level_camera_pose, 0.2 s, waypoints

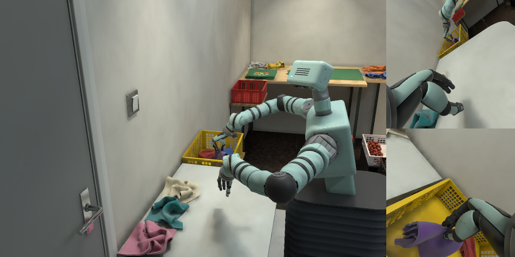R 108 851 1849, 0 100 0, -97 0 23, 3, tips 3 23 104, 18 36 103, 3 41 106. L 104 785 1317, -1 100 6, 31 6 -95, 34, tips 13 -16 105, 18 -62 105, 3 -62 105. Base. Camera 997, -1 36 93, 100 3 0
R527713712500600500403500523003t500500500i500500500m500500500 L526696579499600506531506405034t500500500i500500500m500500500 B500500500

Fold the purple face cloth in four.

R524716713500600500403500523000t511526492i498489494m501491494
